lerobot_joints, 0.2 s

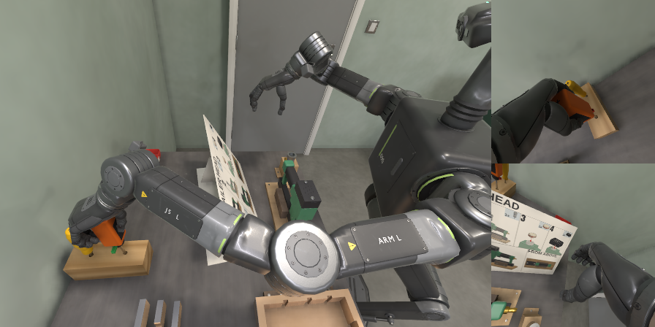R joints 94 40 -62 118 -112 102 -116, 452 -131 317, 0 0 -100, 100 8 0, 72, tips 15 4 124, 21 90 125, 4 90 125, -12 91 122, -28 92 108. L joints 90 31 -75 45 57 -68 38, 715 354 199, 0 0 -100, -92 -38 0, 36, tips 15 -22 124, 22 -72 126, 4 -73 126, -12 -65 122, -28 -68 109. Torso joints 287. Base. Camera 378 543 675, 14 -73 -67, -96 -26 8
{"right_j1.pos": 93.8, "right_j2.pos": 40.2, "right_j3.pos": -62.0, "right_j4.pos": 117.8, "right_j5.pos": -111.8, "right_j6.pos": 101.9, "right_j7.pos": -115.5, "right_grip.pos": 75, "right_thumb_x.pos": 14.5, "right_thumb_y.pos": 3.5, "right_thumb_z.pos": 124.5, "right_index_x.pos": 21.0, "right_index_y.pos": 90.1, "right_index_z.pos": 125.2, "right_middle_x.pos": 4.1, "right_middle_y.pos": 90.1, "right_middle_z.pos": 125.4, "right_ring_x.pos": -12.4, "right_ring_y.pos": 91.0, "right_ring_z.pos": 121.7, "right_little_x.pos": -27.6, "right_little_y.pos": 91.6, "right_little_z.pos": 108.4, "left_j1.pos": 89.8, "left_j2.pos": 31.1, "left_j3.pos": -74.7, "left_j4.pos": 45.2, "left_j5.pos": 56.5, "left_j6.pos": -67.9, "left_j7.pos": 38.2, "left_grip.pos": 37, "left_thumb_x.pos": 15.3, "left_thumb_y.pos": -21.8, "left_thumb_z.pos": 124.0, "left_index_x.pos": 21.7, "left_index_y.pos": -72.1, "left_index_z.pos": 125.5, "left_middle_x.pos": 3.6, "left_middle_y.pos": -72.9, "left_middle_z.pos": 125.6, "left_ring_x.pos": -12.2, "left_ring_y.pos": -65.2, "left_ring_z.pos": 121.5, "left_little_x.pos": -27.7, "left_little_y.pos": -67.8, "left_little_z.pos": 109.1, "t1.pos": 287.3, "forward.pos": 0.0, "left.pos": 0.0, "turn_left.pos": 0.0}

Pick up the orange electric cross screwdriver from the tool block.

{"right_j1.pos": 93.8, "right_j2.pos": 40.3, "right_j3.pos": -62.0, "right_j4.pos": 117.9, "right_j5.pos": -111.8, "right_j6.pos": 101.8, "right_j7.pos": -115.5, "right_grip.pos": 74, "right_thumb_x.pos": 14.6, "right_thumb_y.pos": 3.3, "right_thumb_z.pos": 124.5, "right_index_x.pos": 21.0, "right_index_y.pos": 90.2, "right_index_z.pos": 125.1, "right_middle_x.pos": 4.0, "right_middle_y.pos": 90.1, "right_middle_z.pos": 125.3, "right_ring_x.pos": -12.5, "right_ring_y.pos": 90.8, "right_ring_z.pos": 121.7, "right_little_x.pos": -27.7, "right_little_y.pos": 92.4, "right_little_z.pos": 108.4, "left_j1.pos": 93.4, "left_j2.pos": 30.0, "left_j3.pos": -73.5, "left_j4.pos": 43.1, "left_j5.pos": 57.0, "left_j6.pos": -71.2, "left_j7.pos": 35.7, "left_grip.pos": 22, "left_thumb_x.pos": 19.3, "left_thumb_y.pos": -61.9, "left_thumb_z.pos": 107.9, "left_index_x.pos": 20.1, "left_index_y.pos": -47.0, "left_index_z.pos": 118.0, "left_middle_x.pos": 4.1, "left_middle_y.pos": -57.7, "left_middle_z.pos": 120.5, "left_ring_x.pos": -12.2, "left_ring_y.pos": -65.2, "left_ring_z.pos": 121.6, "left_little_x.pos": -27.6, "left_little_y.pos": -67.6, "left_little_z.pos": 109.1, "t1.pos": 287.4, "forward.pos": -0.1, "left.pos": 0.0, "turn_left.pos": 0.0}
